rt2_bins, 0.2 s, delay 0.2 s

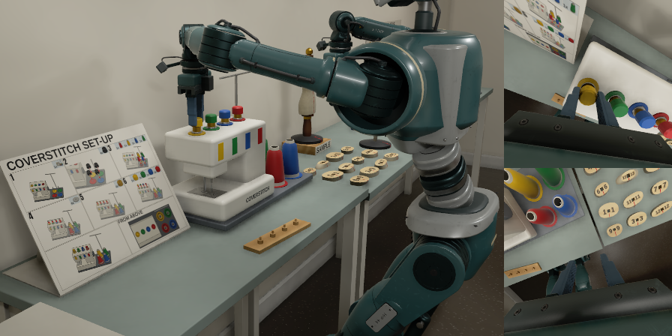R 360 -323 299, 1 0 -100, -18 -98 0, 46. L 558 126 278, 0 0 -100, 23 -97 0, 31. Base. Camera -335 1295 599, 50 -81 -30, -85 -53 0

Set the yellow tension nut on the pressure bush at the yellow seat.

0 128 128 128 128 128 128 149 128 128 128 128 128 71 253 128 128 128
